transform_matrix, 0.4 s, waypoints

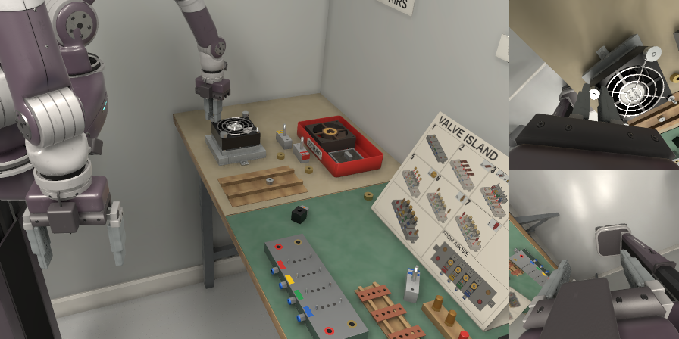R 218 -344 299, 0 0 -100, -100 -6 0, 94. L 347 490 100, 0 0 -100, 88 -48 0, 19. Base. Camera 452 -876 799, 2 84 -55, 100 0 2
right matrix: 0.064 -0.998 0.004 0.218 -0.998 -0.064 -0.002 -0.344 0.002 -0.004 -1.000 0.299; gripper: 0.094
left matrix: 0.482 0.876 -0.002 0.347 0.876 -0.482 -0.002 0.490 -0.003 -0.001 -1.000 0.100; gripper: 0.019
base: 0.000 0.000 0.000

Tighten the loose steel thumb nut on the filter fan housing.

right matrix: 0.069 -0.998 0.007 0.218 -0.998 -0.069 0.001 -0.344 0.000 -0.007 -1.000 0.299
left matrix: 0.296 0.955 0.002 0.347 0.955 -0.296 0.006 0.490 0.006 0.001 -1.000 0.100; gripper: 0.034
base: 0.001 0.000 0.000
